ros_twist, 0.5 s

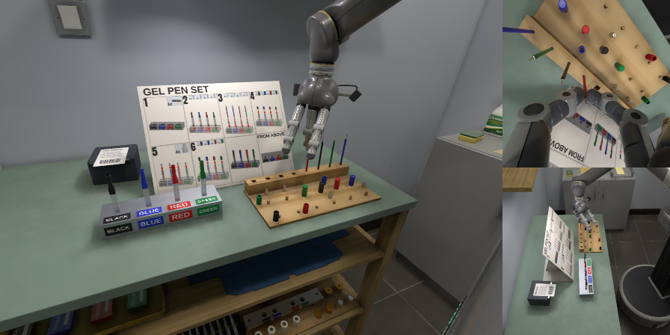R 582 -345 131, -3 5 -100, -43 90 6, 0, tips 0 -14 177, 30 125 157, 0 10 177, -30 125 157. Camera 169 194 389, 69 -56 -46, -62 -79 3

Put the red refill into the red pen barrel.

twist: {linear: {x: 0.000, y: 0.000, z: 0.019}, angular: {x: 0.00, y: 0.00, z: 0.00}}
gripper: {position: 0.000}
thumb: {thumb_x: 0.000, thumb_y: 0.007, thumb_z: -0.007}
index: {index_x: 0.000, index_y: 0.000, index_z: 0.000}
middle: {middle_x: 0.000, middle_y: -0.005, middle_z: -0.006}
ring: {ring_x: 0.000, ring_y: 0.000, ring_z: 0.000}
